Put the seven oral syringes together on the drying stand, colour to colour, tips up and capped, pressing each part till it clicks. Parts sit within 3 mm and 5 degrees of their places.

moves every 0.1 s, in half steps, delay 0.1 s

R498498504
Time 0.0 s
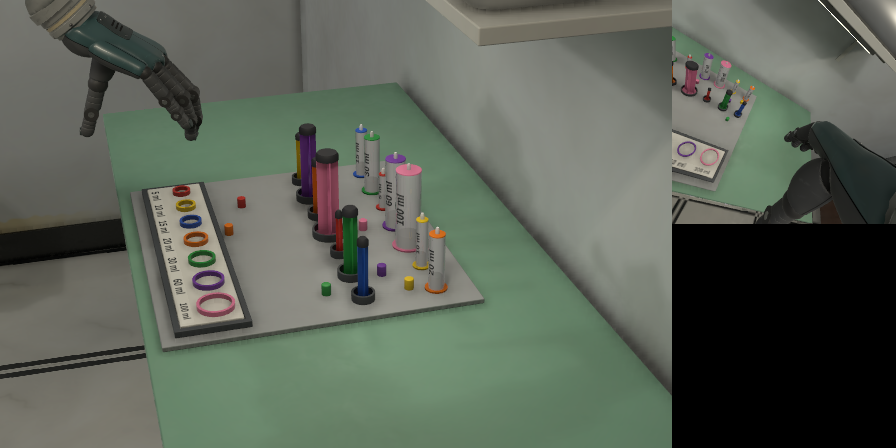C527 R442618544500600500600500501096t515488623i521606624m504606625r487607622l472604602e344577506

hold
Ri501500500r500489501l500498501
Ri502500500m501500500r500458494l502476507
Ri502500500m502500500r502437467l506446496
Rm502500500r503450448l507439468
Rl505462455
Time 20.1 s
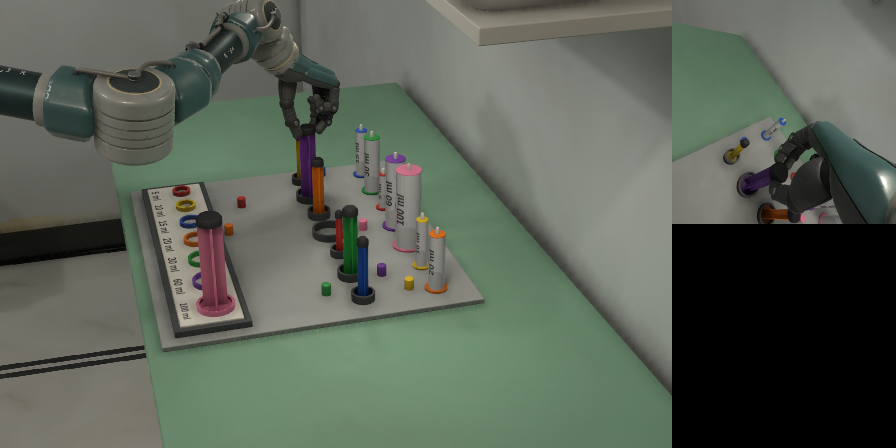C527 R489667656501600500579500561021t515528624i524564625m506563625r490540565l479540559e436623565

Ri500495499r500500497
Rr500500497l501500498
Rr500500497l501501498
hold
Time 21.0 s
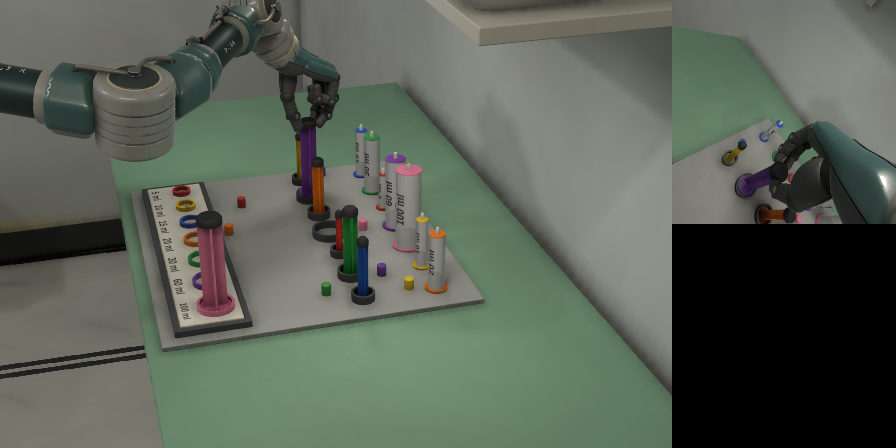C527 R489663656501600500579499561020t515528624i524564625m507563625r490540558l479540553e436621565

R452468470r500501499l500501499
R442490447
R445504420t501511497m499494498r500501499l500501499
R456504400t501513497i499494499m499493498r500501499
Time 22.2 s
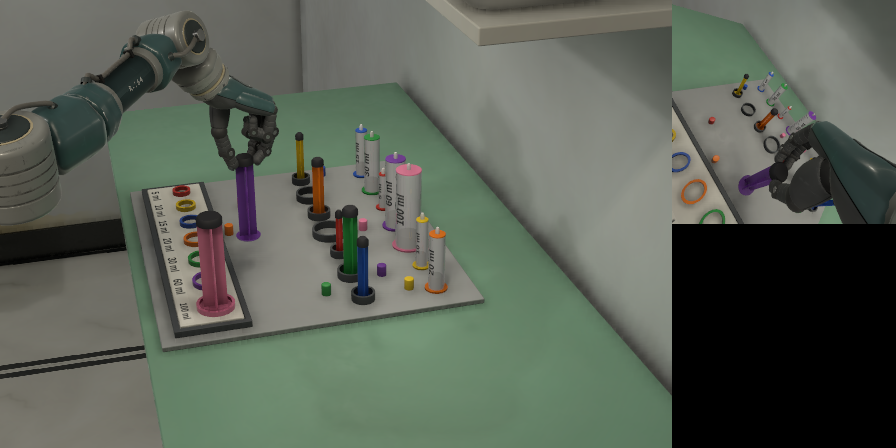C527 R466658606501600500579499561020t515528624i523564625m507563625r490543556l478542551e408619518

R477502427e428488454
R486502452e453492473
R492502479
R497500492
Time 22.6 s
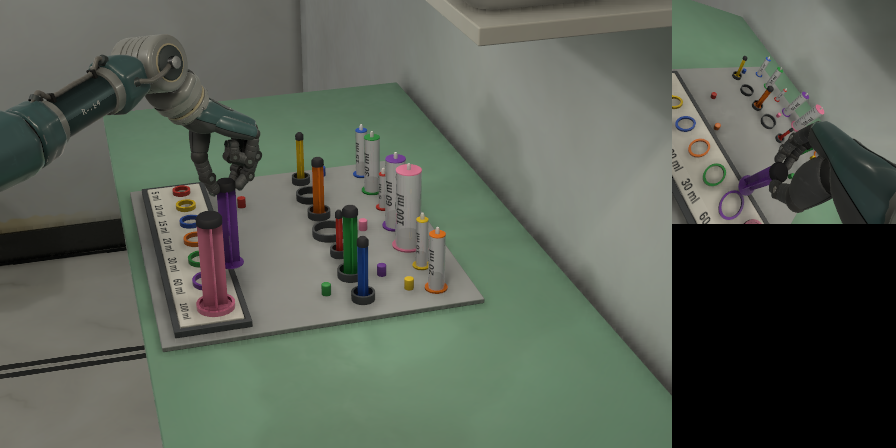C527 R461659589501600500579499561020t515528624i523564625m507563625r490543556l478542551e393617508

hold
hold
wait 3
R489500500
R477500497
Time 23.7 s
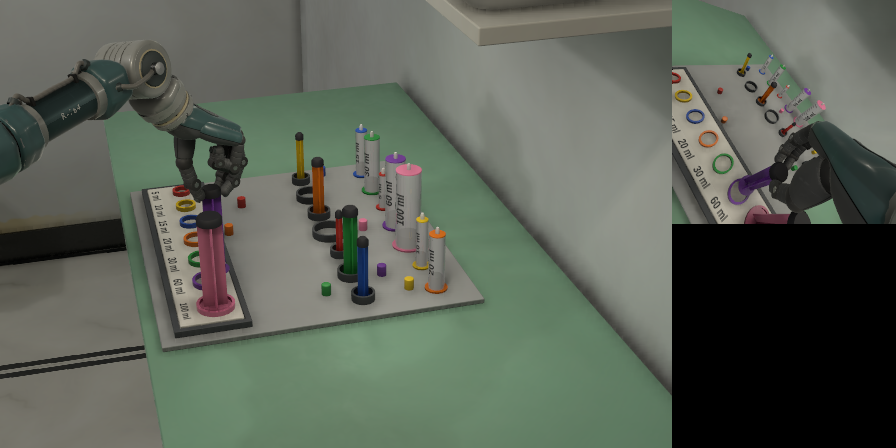C527 R456660587501600500579499561020t515528624i523564625m507563625r490543556l478542551e388616505

R493508501
R497508503
R498510504
R497512503m499493498
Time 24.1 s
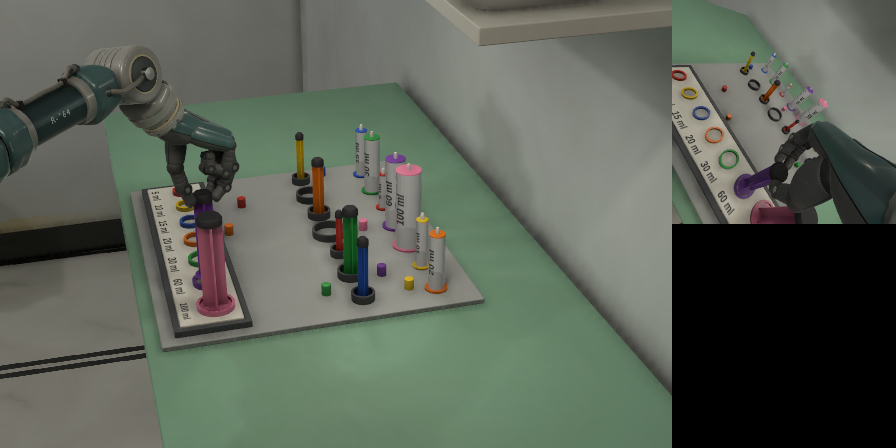C527 R454661586501600500579499561020t515528624i523564625m507563625r490543556l478542551e386616505

R497510501
R497508501
hold
hold
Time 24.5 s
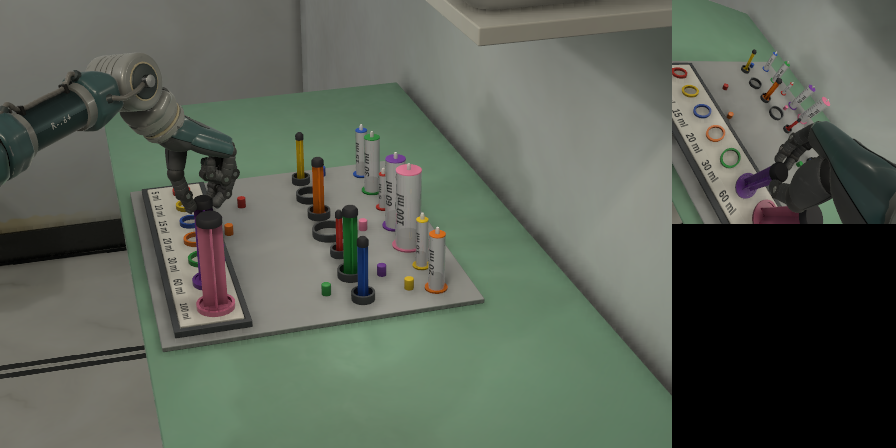C527 R454663586501600500579499561020t515529624i523564625m506563626r490543556l478542551e386617505

hold
Rt500507498i500497499m500497499
R498502504t500501500i500499500m500499500
Rt500499500i500501500m500501500
R496502505t500499500i500502500m500502500
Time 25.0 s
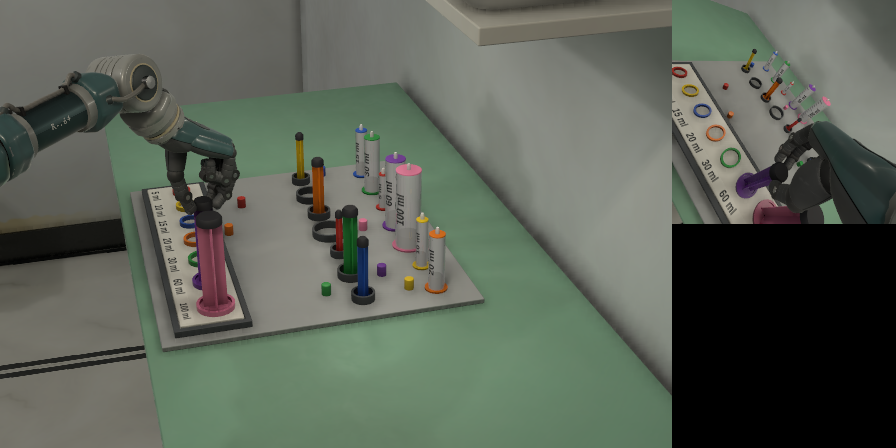C527 R454664586501600500579499561021t515528624i524564625m506563626r490543556l478542551e386617505

R487504514t500498500i500503500m500503500
R474504524t500498500i500503500m500503500
R462508523t500492500i500508500m500510500r500498504l500499501
R456510516t500491500i500509500m500511500l501497503
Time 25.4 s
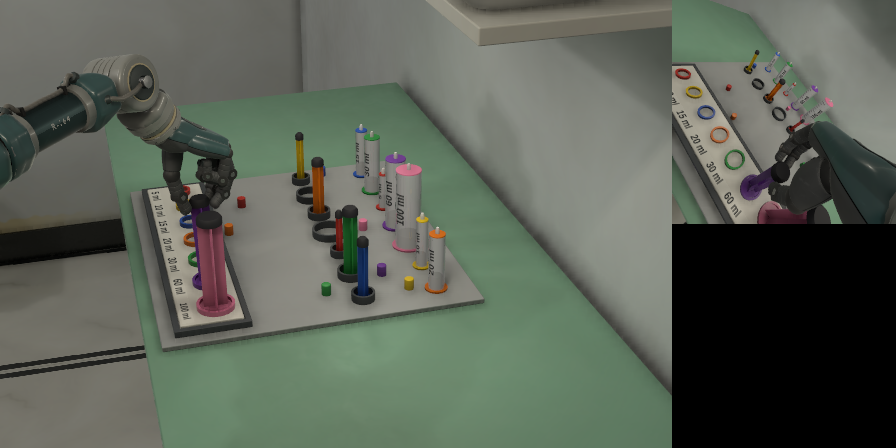C527 R451664588501600500579500561026t515525625i524567625m506566626r490543556l478542551e386618505

R464512502t500493500r500498507l501498505
R476514494r500500504l500499503
R488516493m500501499r500500504l500500502
R494516498l500500502
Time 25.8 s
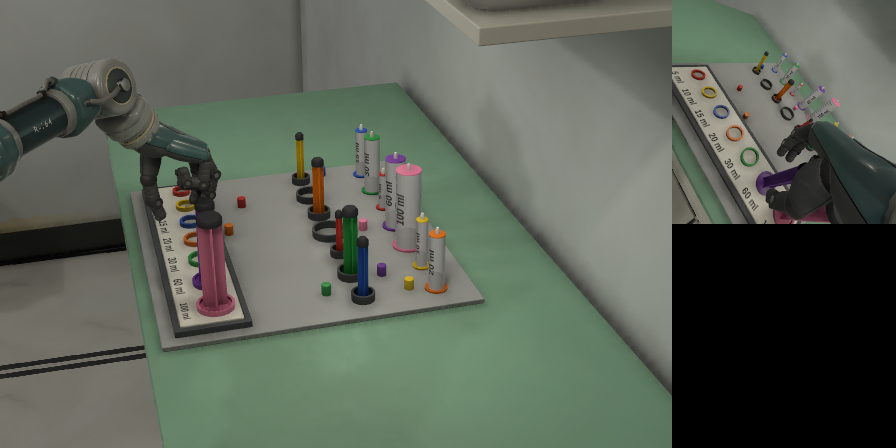C527 R445667589501600500579499561044t515517625i524576625m506577626r490541562l479539556e383618504

R497522501r500500502
R496528498r500500502l500500502
R494530498
R493540497r499499502l500500502
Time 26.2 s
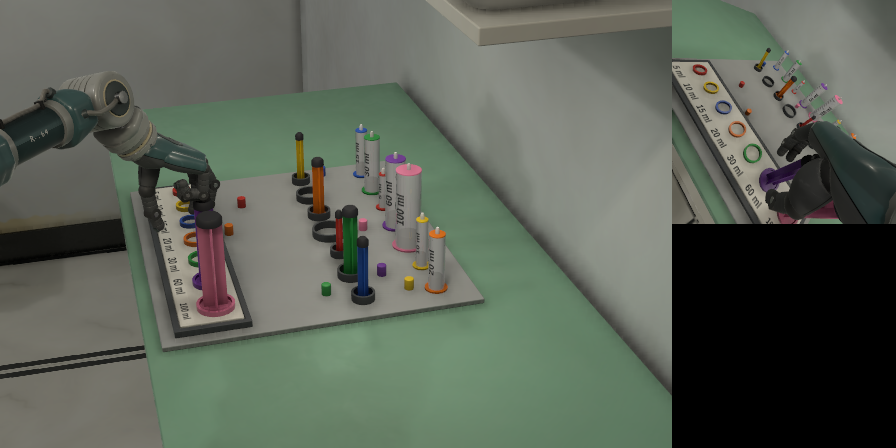C527 R444670589502600500579498561045t515517625i524576625m506577625r490541565l478539558e382619503

R494540498
hold
Rr500500501l501500500
hold
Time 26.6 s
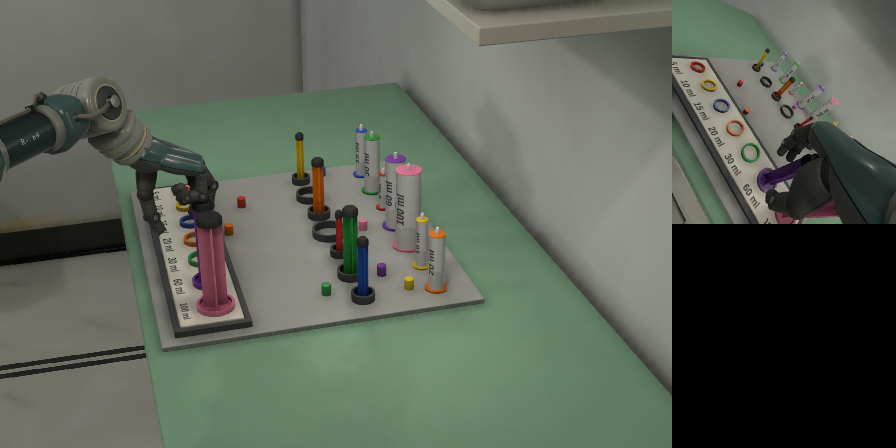C527 R444671588507600500579495561045t515517625i524576625m506577625r490540566l478539560e380619503

R494534499
R494516499
R494492499
R497452501
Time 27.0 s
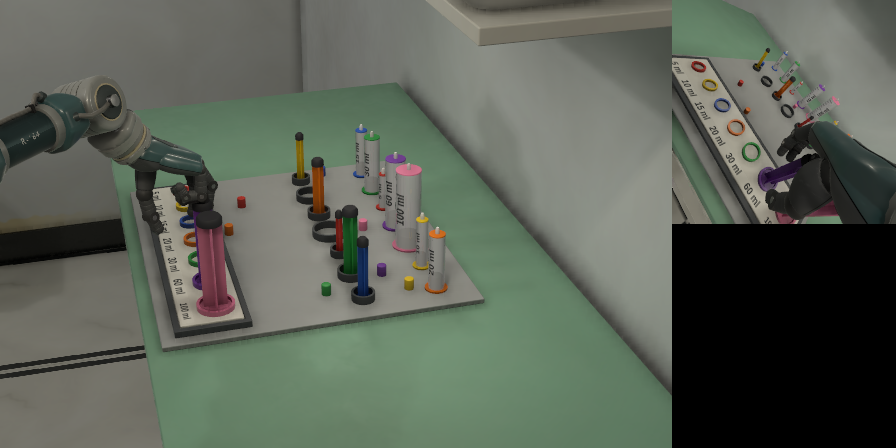C527 R444671588505600499579497561045t515517625i524576625m506577625r490540567l479539559e380619503

R499412502t500503500i500497500m500498500
R498388504t500505500i500495500m500496500r500500499
R503388503t500505500m500496500e515466505
R515408506t500501500i500499500m501500500
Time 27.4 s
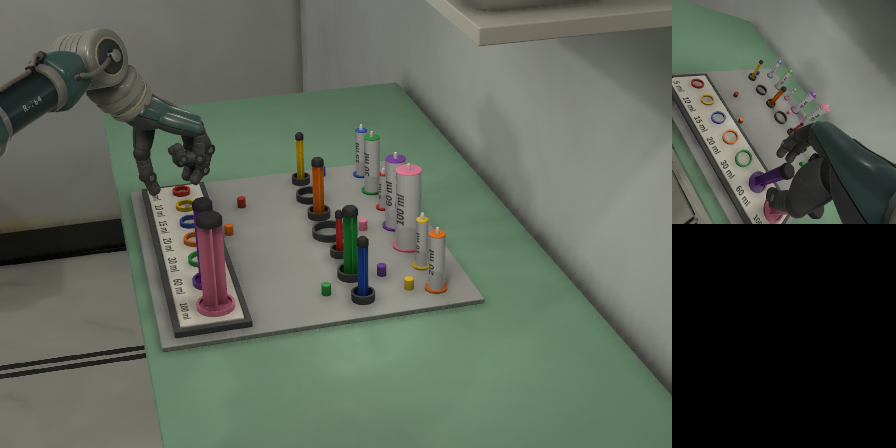C527 R444653588501600500579499561039t515520625i524573625m506574625r490540566l479539559e382615503

R529436508t500506499i500497500m500498500r500500499l500500499
R550478511t500501500i500499500r500501500l500500501
R571512513t500504500i500498500m500498500l500500501
R588536512t500499500i500501500m500499500
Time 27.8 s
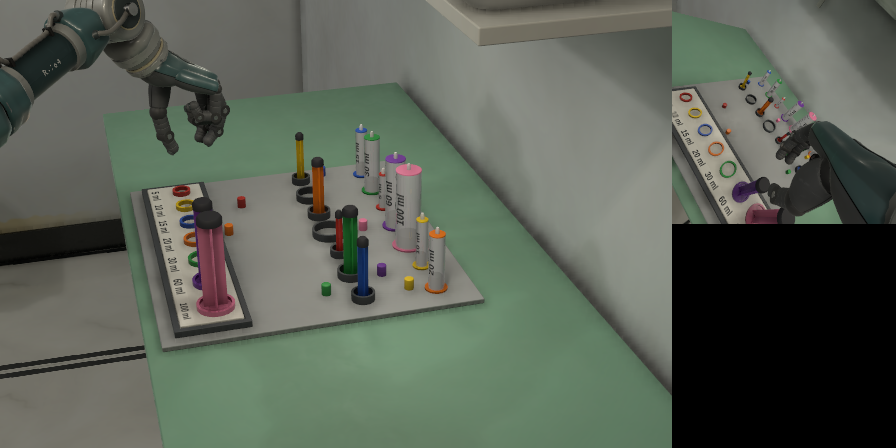C527 R452643589500600500579500561033t515523624i524570625m506572625r490540566l479539559e389612506

R599542512
R604544510e557514535
R604546510r500499500
R605544508
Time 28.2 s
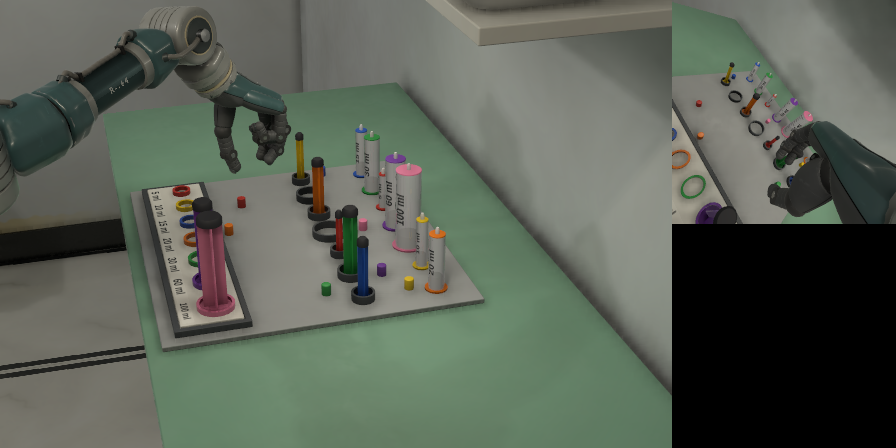C527 R473652591500600500579500561034t515523624i524571625m506571625r490541566l479539560e401615512

R603544508
R600542506
R593538507
R571530507
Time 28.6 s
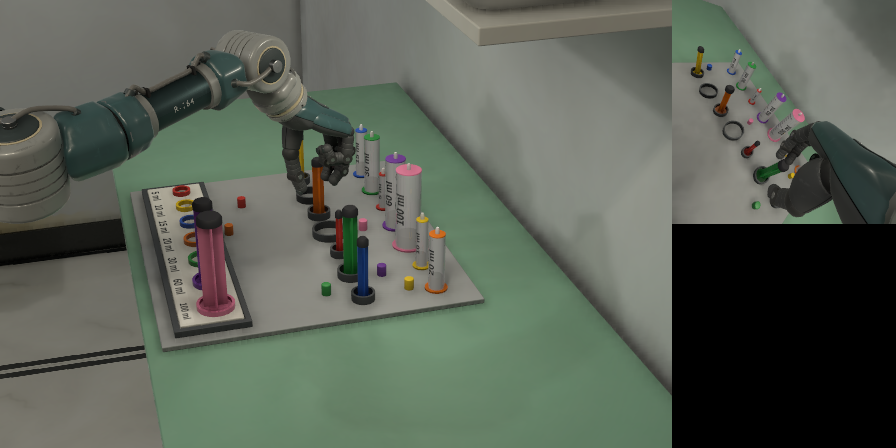C527 R494661592500600500579500561034t515523624i524571625m506571625r490540566l479539560e412619522

R550520506
R523510501
R506502501
hold
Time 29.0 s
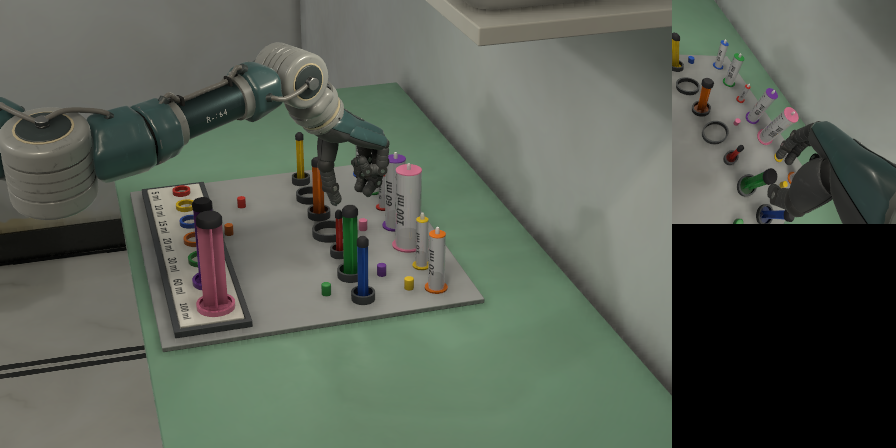C527 R503665593500600500579500561034t515523624i524571625m506571625r490540566l479539560e418622529

hold
R497506503
R497514503
R497522501
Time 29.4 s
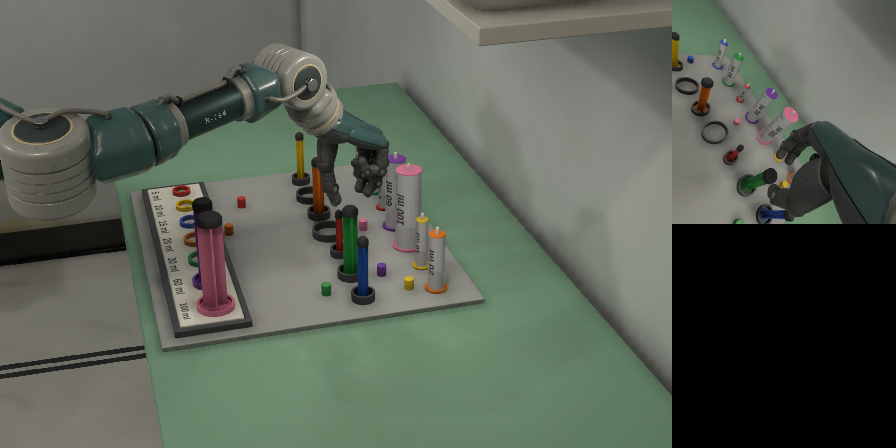C527 R503666593501600500579500561034t515523624i524571625m506571625r490540566l479539560e418622529

R497526501e501508503
R497524501e501506503
R497518503e501506503
R497510503e498504499
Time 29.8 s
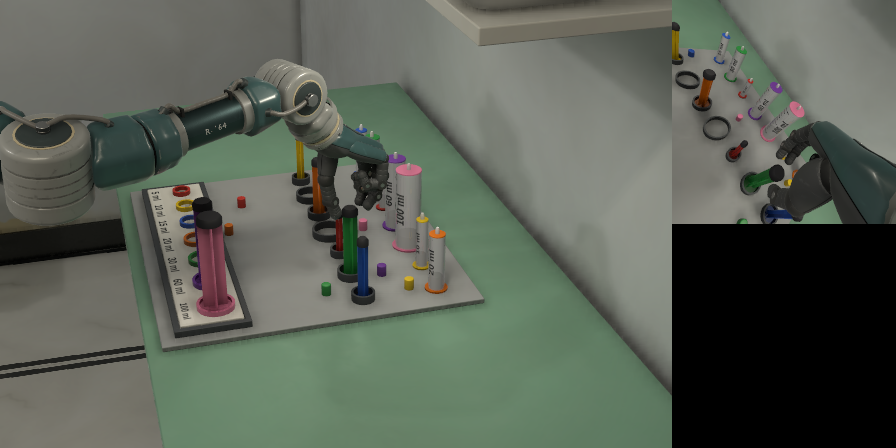C527 R503670592501600500579500561034t515523624i524571625m506571625r490540566l479539560e418624529

hold
hold
Rt500502500i500497500m500498500
Rt500504500i500495500m500496500
Rt500504500i500495500m500496500
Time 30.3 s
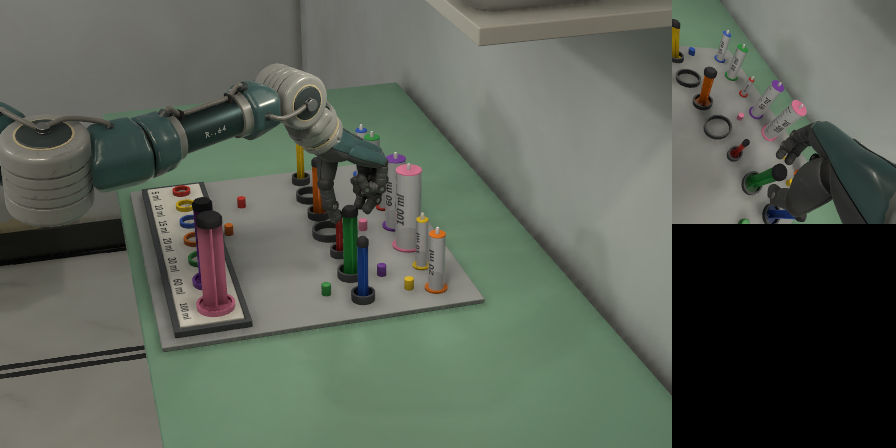C527 R503671593501600500579500561033t515523624i524571625m506571625r490540566l479539560e418624528

Rt500504500i500495500m500496500
Rt500504500i500495500m500496500
Ri500495500m500496500
Rt500504500i500495500m500496500
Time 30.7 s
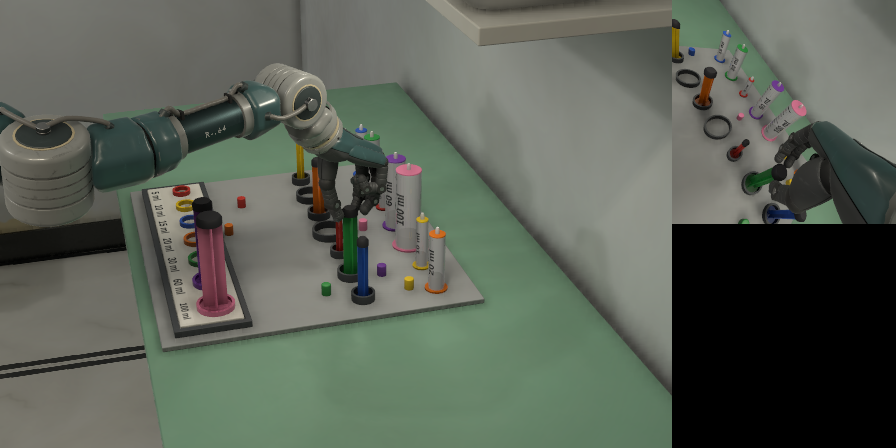C527 R503671593501600500579500561022t515528624i524564626m506566625r490540566l479539560e418624528

Ri500494500m500496500
Rt500499500i500500499m500496500
Rt500501500i500498499m501500500
Rt500506499i499496499m500500499r500500499l500500499
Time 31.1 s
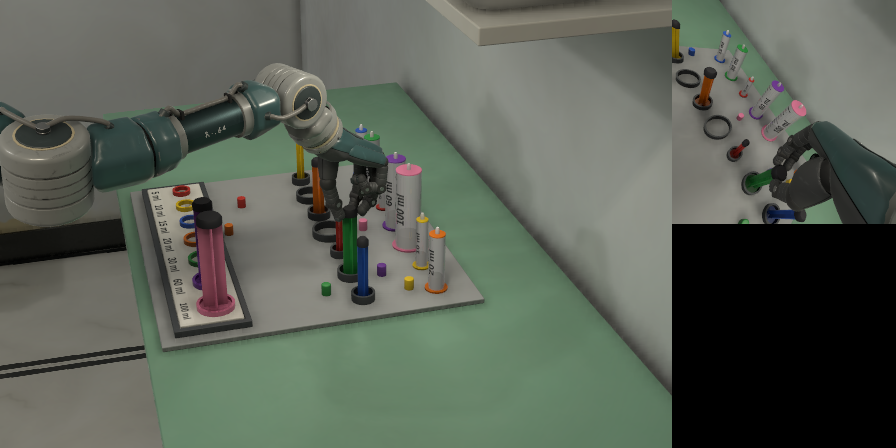C527 R503671593501600500579499561017t515529625i524560626m506561625r490540566l479539560e418624528

Rt501512497i499494499m500498499r500500497l500500497
Rt501510498l501500497
Rm500496499r500500497
Rr500500497l501501497
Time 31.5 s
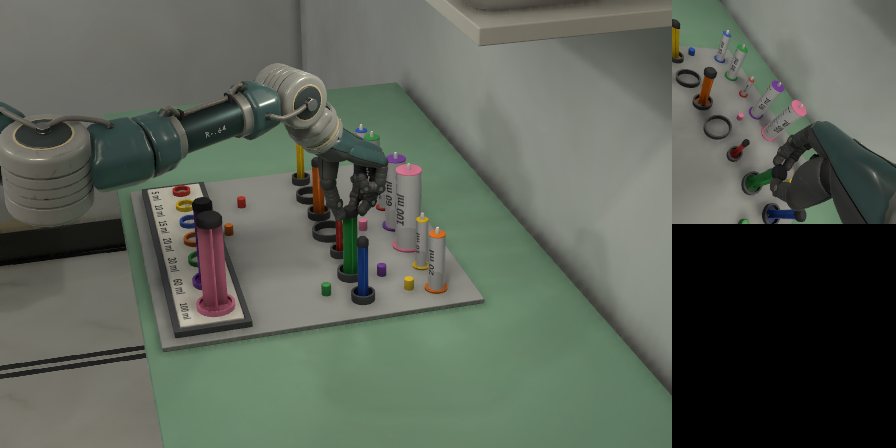C527 R503671593501600500579500561016t515531624i524560626m506562625r490540564l479539558e418624528

Ri499494498r500500497
Rr500500497l500500498
R499496502t501509497r500500497l500500498
R499478502
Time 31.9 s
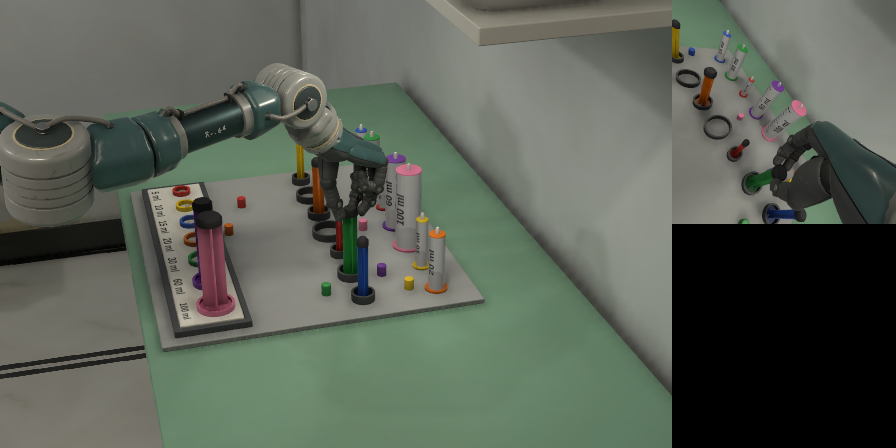C527 R503671593501600500579500561015t515530625i524560626m506561625r490540561l479540555e418624528

R494456504r500501498l500501498
R470442509
R444442513
R412460521t502509498r499501499l500501499
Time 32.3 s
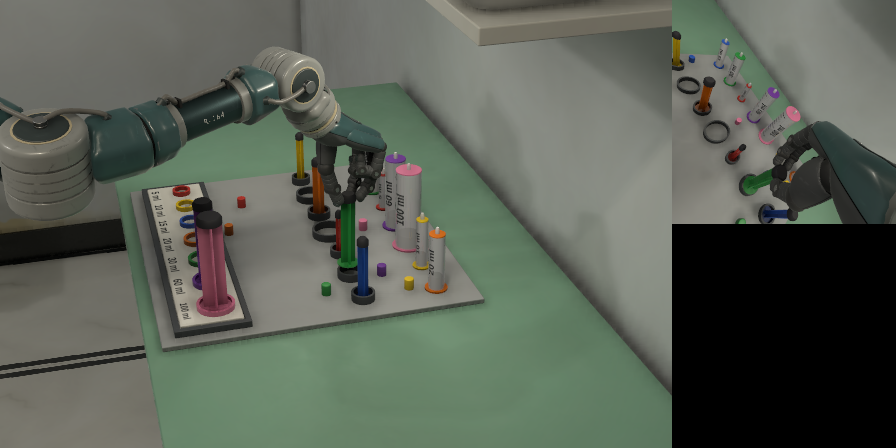C527 R501664593501600500579499561015t515530624i524560626m506561625r490540558l479541552e417621527

R393480526t502510497m500496498
R383500530t502512497i499493498m499495498r500501499l500501499e458494460
R384510531r500501499
R387516530
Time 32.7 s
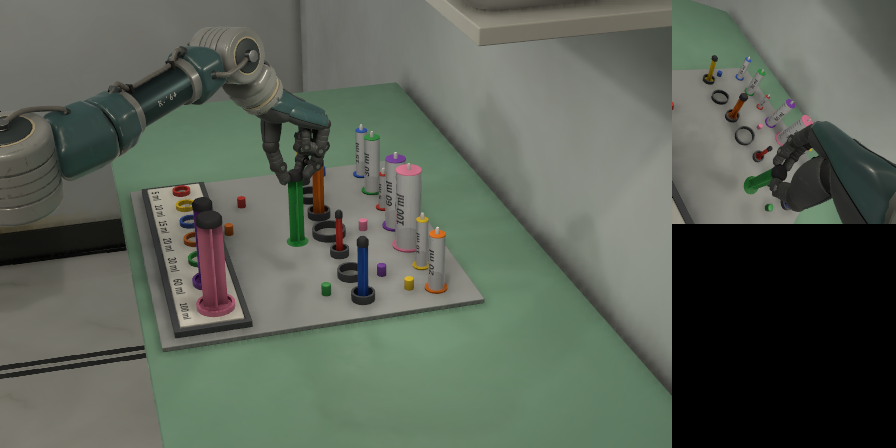C527 R481659598501600500579499561015t515530624i524560626m506561625r490541557l478542552e410619520

R395520526i498493498r500501499
R419516522r500501499
R445510516
R472506510
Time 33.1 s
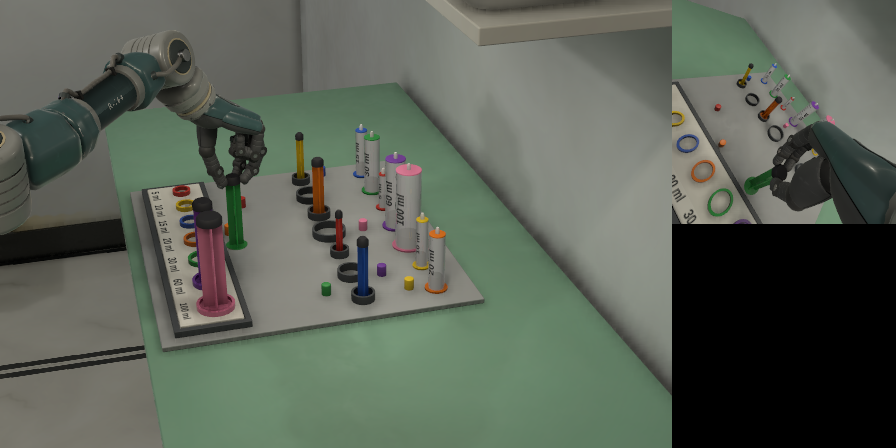C527 R461663603501600500579499561015t515531624i524560626m506561625r490542556l478542551e404620515

R488502503
hold
hold
hold
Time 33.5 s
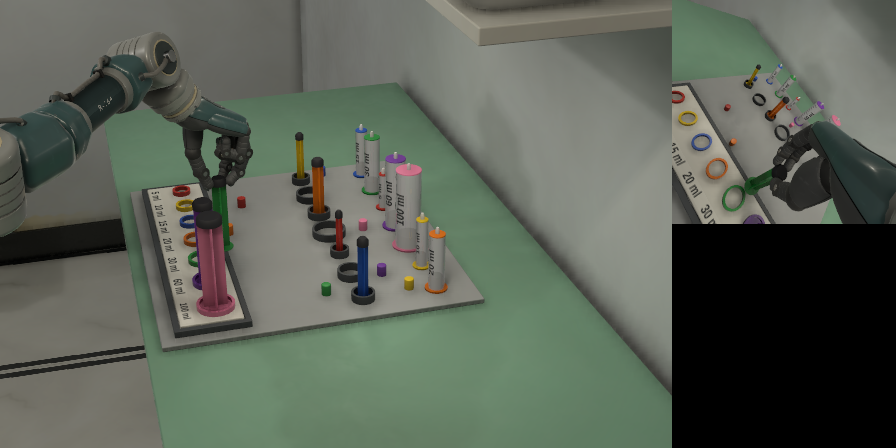C527 R457663604501600500579500561015t515531624i524560626m505561625r490543556l478542551e403621514

hold
R498500504
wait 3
R487500501
R477500499
R466502498
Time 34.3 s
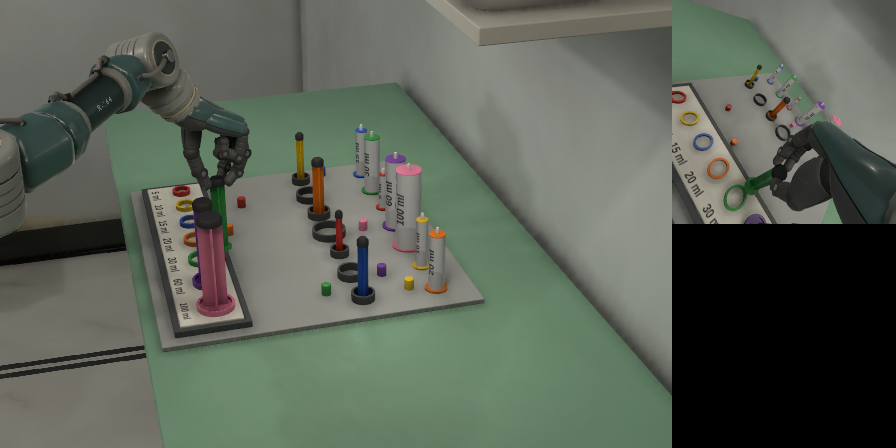C527 R456664604501600500579500561015t515531624i524560626m505561625r490543556l478542551e403621514

R461502499
R470506500
R480506500
R491510501
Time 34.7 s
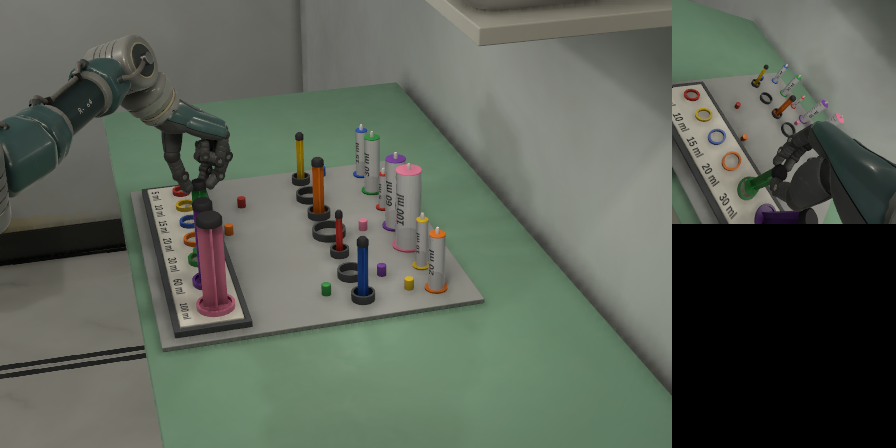C527 R450665603501600500579499561015t515531624i524560626m505561625r490543556l478542551e399621512

R497510501
R499512502
R499510502
R498508499502500501500
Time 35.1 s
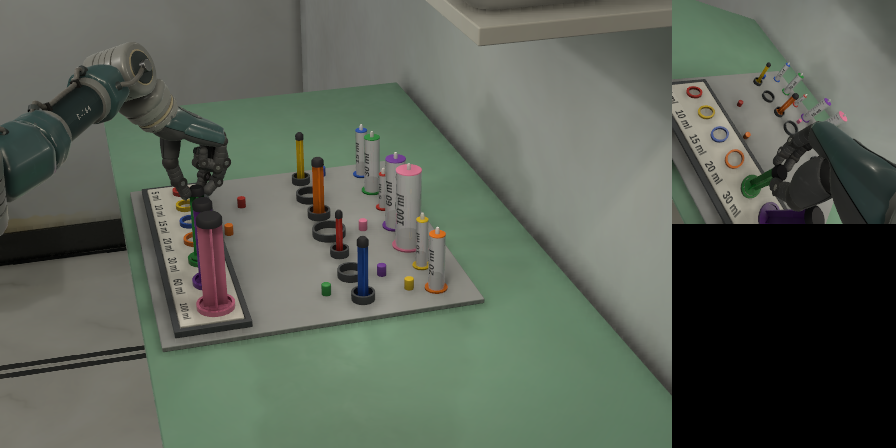C527 R450667603501600500579500561015t515531624i524560626m505561625r490543556l478542551e399622512

R499506497506500502500
R501504494507500503500t500511497m501496498
R501502494508500501500
R500500496506500501500
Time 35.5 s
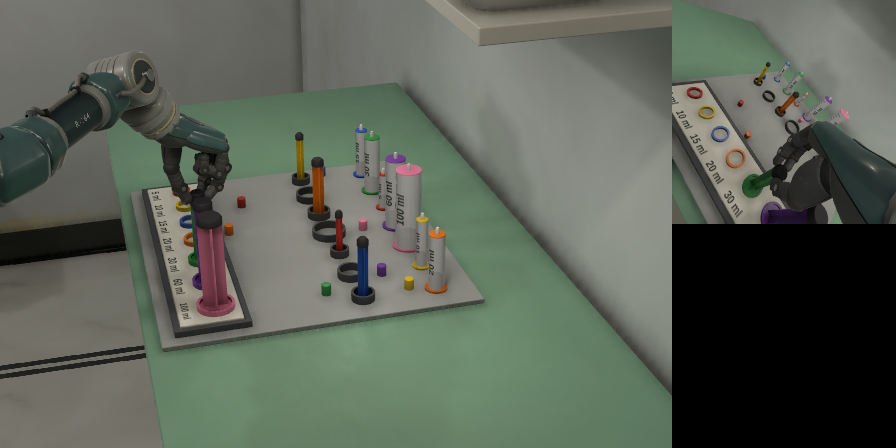C527 R450668602499600504579499561015t515531624i524560626m506561625r490543556l478542551e397622511

Rt501508498i499494498m500497499
R499500502
hold
hold
hold
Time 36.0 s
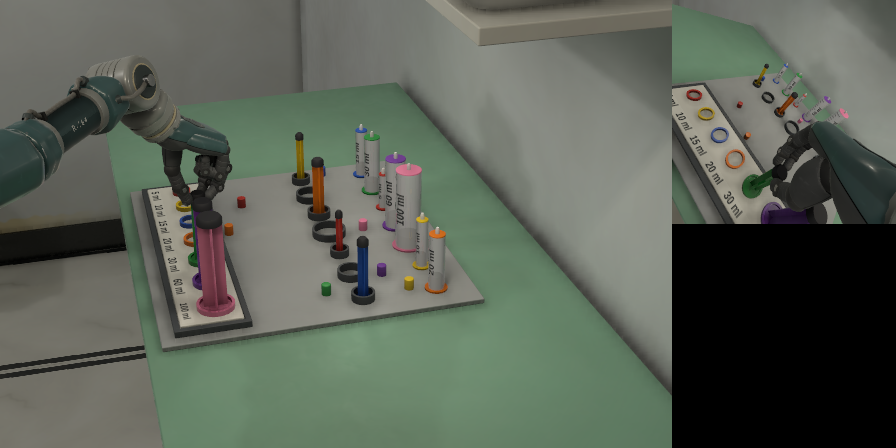C527 R450668602499600506579497561015t515531624i524560626m507561625r490543556l478542551e395622510

Rt501504499i499497499m500498499
R498502504t500501500i500499500m500499500
Rt500499500i500501500m500501500
R496502505t500499500i500502500m500502500
R486504513496500498500t500498500i500503500m500503500e506498502
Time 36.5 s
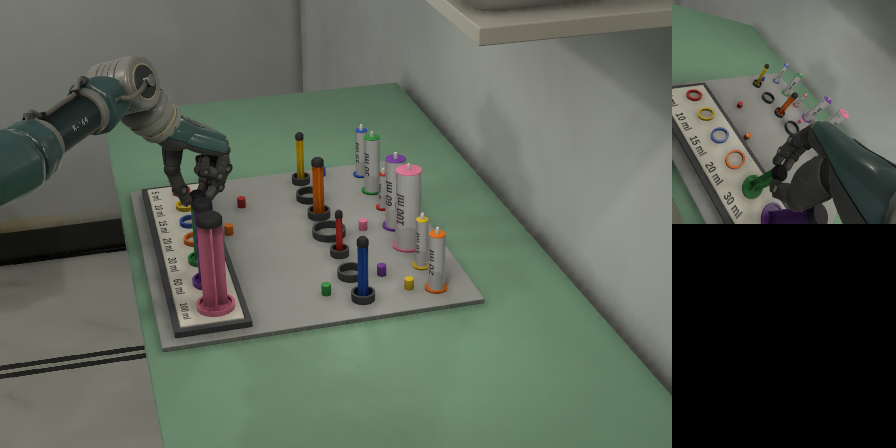C527 R450668602499600506579497561018t515529624i525561626m507562625r490543556l478542551e395622510

R474506524494500498500t500497500i500503500m500503500e517496512
R463506525493500497500t500492500i500511500m500508501r500500503l501498502e515500511
R456510516492500499500t500491500i499512500m500510501r500499503l500499503
R462514503t500494500m500508500r500498507l500498506
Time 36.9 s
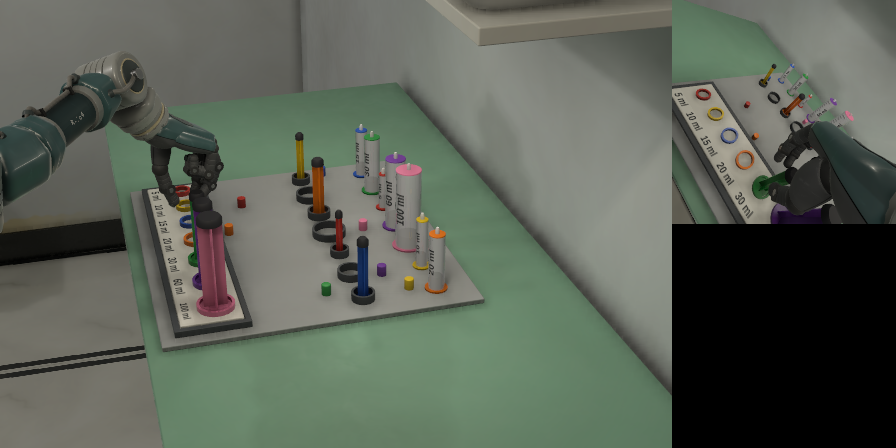C527 R445670605500600502579499561030t515523624i524568626m507569625r490542557l479541552e398622511

R475516493498500499500r500499504l500499504
R488516493
R494516498i500500499r500500502l501500502
R497522501
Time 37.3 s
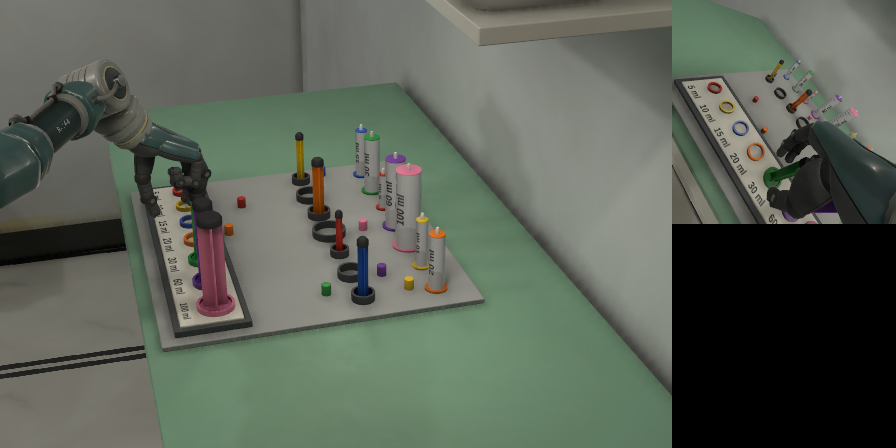C527 R440673604501600500579499561041t514519624i524575626m507574625r490541562l478540557e396623510

R498528499r500500502
R494532498r500500502l500500502
R493540497r500500503
R493542497
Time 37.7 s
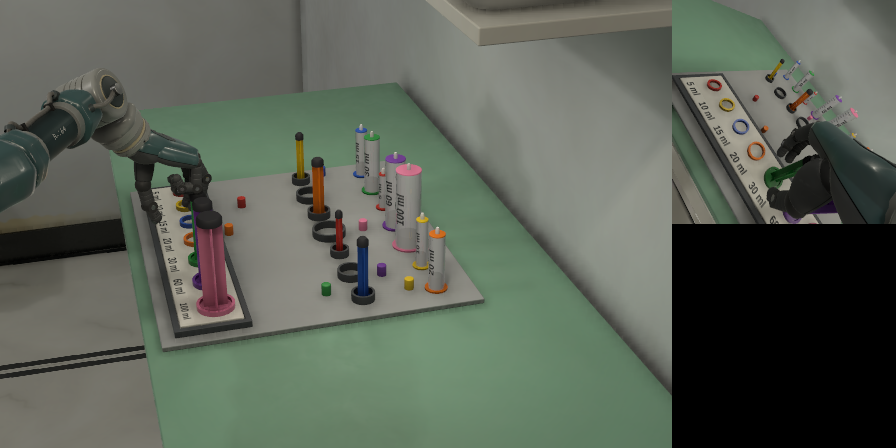C527 R441675604504600500579496561041t515519624i524575625m507574625r490540564l479539559e395625510

Rr499500503
Rr499500503
hold
R496534498
R496516498r500501502
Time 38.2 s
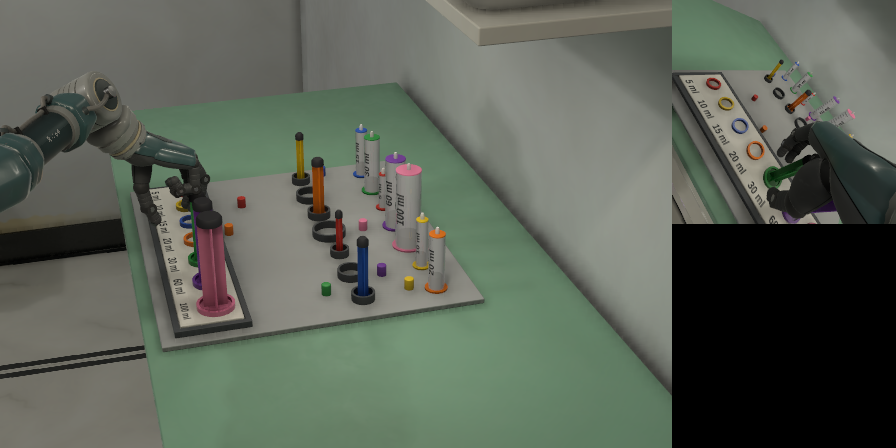C527 R441675604507600500579494561041t515519624i524575625m507574625r490539566l479539560e394625510

R496492498
R500452500r500501501
R504412502t500503500i500498500m500497500r500501500
R505388504t500505500i500496500m500495500r500500499
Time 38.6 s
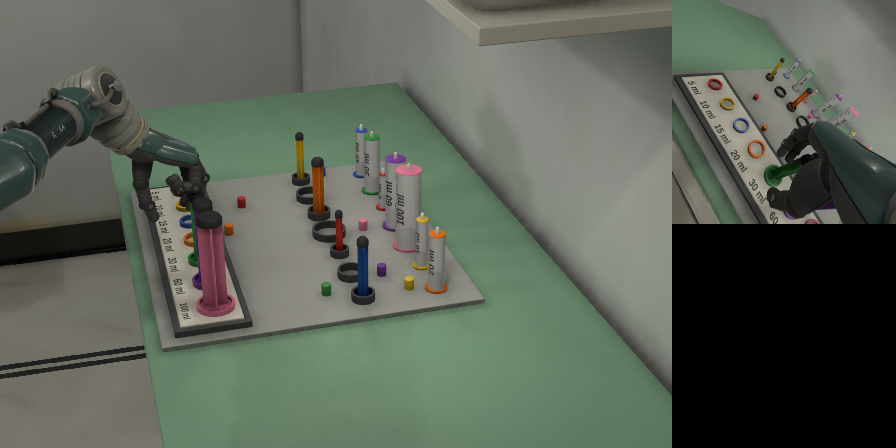C527 R441672603502600500579498561041t515519624i524575625m507574625r490540568l479539560e395624510

R510388507499500502500e519450506
R528406510i500500501m500499500r500500499
R546432515t501507499i500498500m500497499r500500497l500500498
R564476523t500501500i500499500m500499500r500500499l500499500
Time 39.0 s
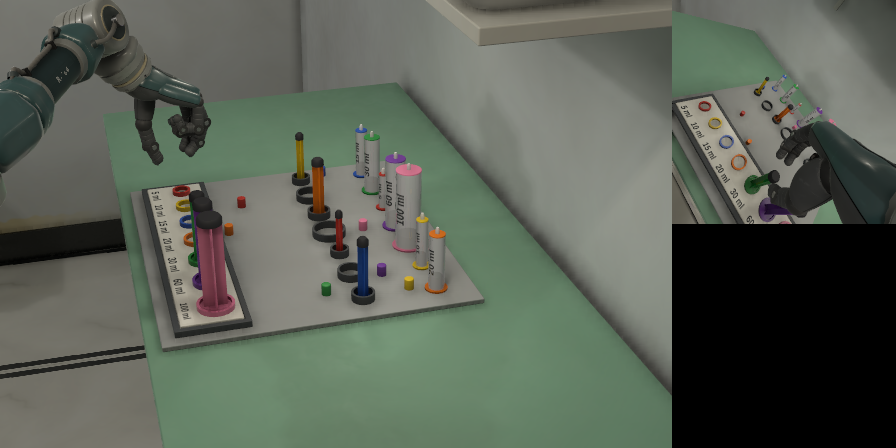C527 R444650604501600500579499561032t515524624i524571625m507570625r490540567l479539560e399614511

R577512533t500499500i500498500m500500501
R583536549
R585540561m500501500
R583542571e565518567
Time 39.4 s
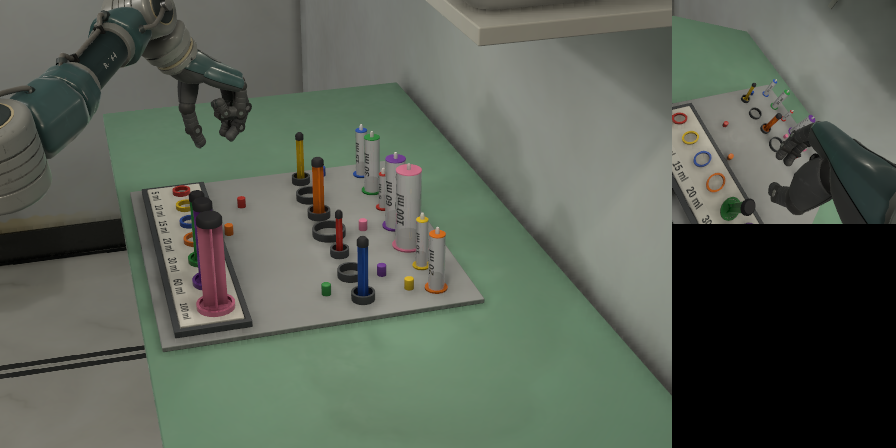C527 R459650610500600500579500561030t515525624i524570626m507570626r490540566l478539560e410616519

R581542574
R579542575
R576542576
R572540575
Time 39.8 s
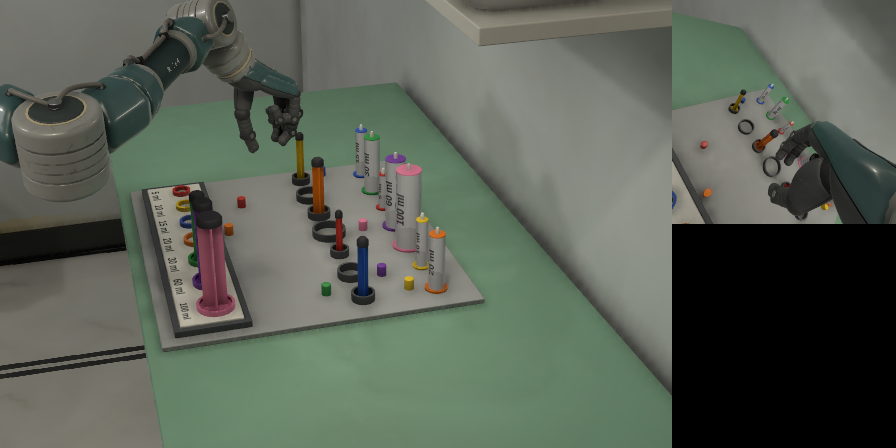C527 R476659624500600500579500561031t515524624i524570626m507570625r490540566l478538560e423619535

R567538572
R552530557
R535520539
R516508518
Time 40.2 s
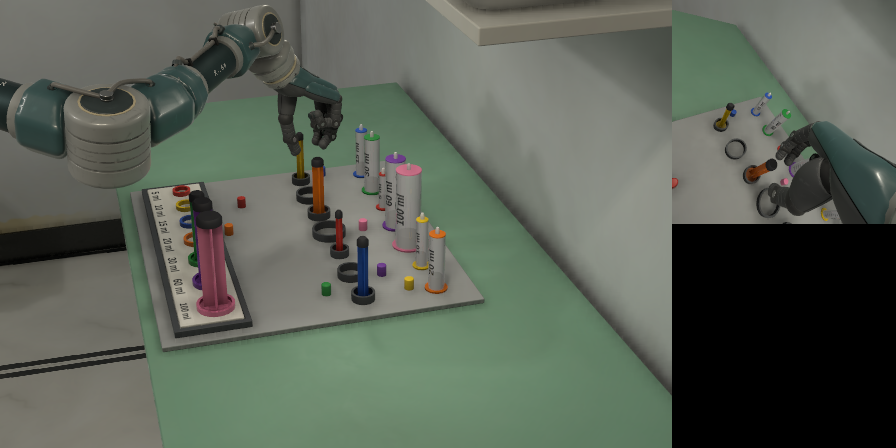C527 R490666638499600500579501561031t515524624i524570626m507570625r490540566l478538560e432623551

hold
hold
R497500503
hold
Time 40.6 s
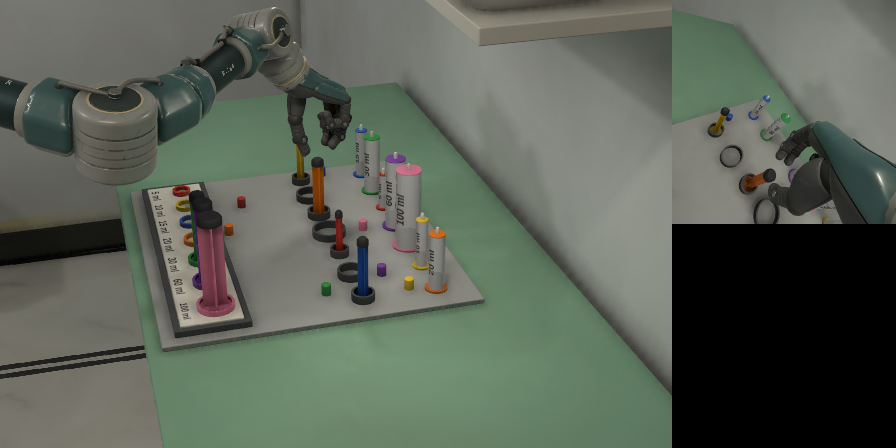C527 R492667640500600500579500561031t515524624i524570626m507570625r490540566l478538560e432624553

hold
R498500504
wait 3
R497506501
R497514501
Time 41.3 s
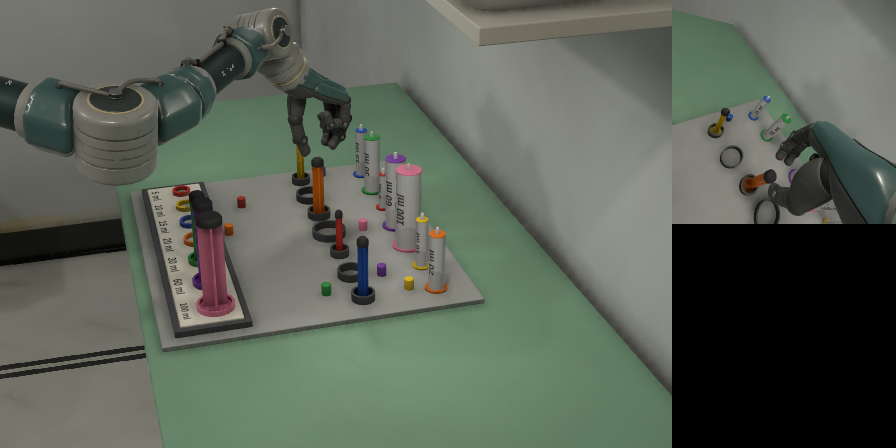C527 R492667640500600500579500561031t515524624i524570626m507570625r490540566l478538560e432624553

R497522501e498508499
R499526502e499508502
R497524501e499508502
R497520503
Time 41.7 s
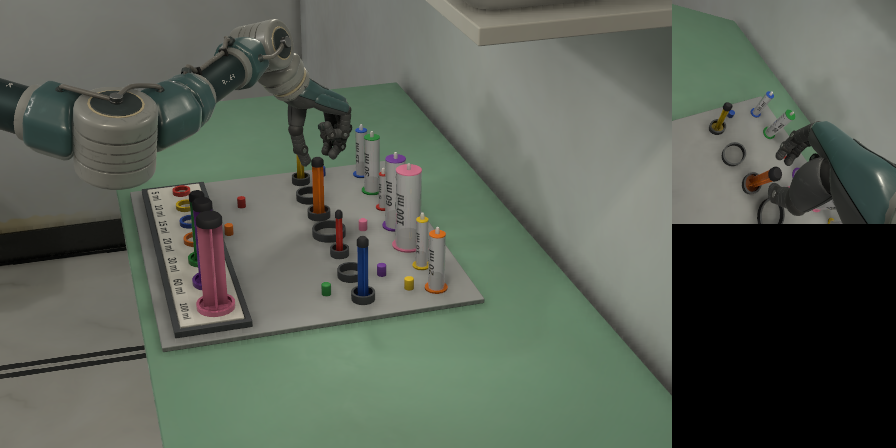C527 R492672640500600500579500561031t515524624i524570626m507570625r490540566l478538560e432626553

hold
hold
hold
Rt500505500i500494500m500495500
hold
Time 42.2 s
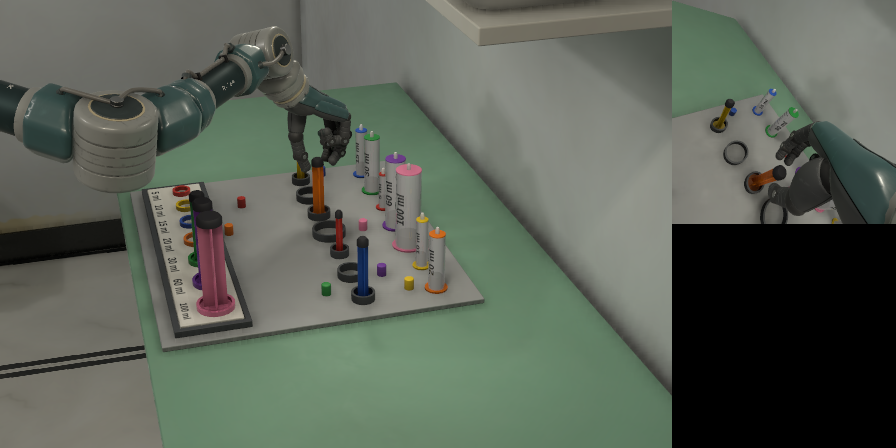C527 R492674640500600500579500561031t515524624i524569626m507570625r490540566l478538560e432627553

Rt500505500i500494500m500495500
Rt500504500i500494500m500495500
Rt500504500i500494500m500495500
Rt500504500i500494500m500495500
